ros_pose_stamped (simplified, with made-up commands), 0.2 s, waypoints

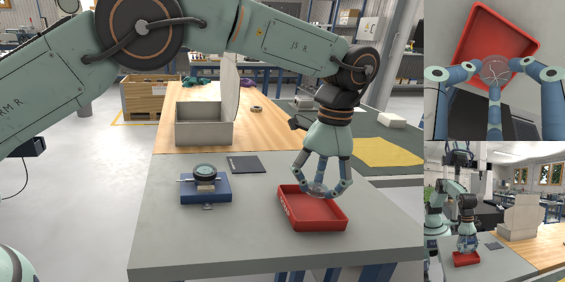R 621 45 68, -1 0 -100, 99 -16 -1, 39, tips 0 -26 146, 25 15 146, -23 14 146. Base. Camera 295 -351 376, 20 89 -41, 98 -21 2
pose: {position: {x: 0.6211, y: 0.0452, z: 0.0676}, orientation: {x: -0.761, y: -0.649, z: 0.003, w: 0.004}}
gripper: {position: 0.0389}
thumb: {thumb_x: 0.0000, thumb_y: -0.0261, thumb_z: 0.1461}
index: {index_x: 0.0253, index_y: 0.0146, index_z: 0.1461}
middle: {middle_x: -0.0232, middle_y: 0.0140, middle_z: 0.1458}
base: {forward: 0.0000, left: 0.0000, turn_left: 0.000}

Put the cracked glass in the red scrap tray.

pose: {position: {x: 0.6211, y: 0.0452, z: 0.0690}, orientation: {x: -0.761, y: -0.648, z: 0.000, w: 0.002}}
gripper: {position: 0.0239}
thumb: {thumb_x: 0.0000, thumb_y: -0.0139, thumb_z: 0.1412}
index: {index_x: 0.0100, index_y: 0.0053, index_z: 0.1395}
middle: {middle_x: -0.0079, middle_y: 0.0049, middle_z: 0.1392}
base: {forward: -0.0001, left: 0.0000, turn_left: 0.000}
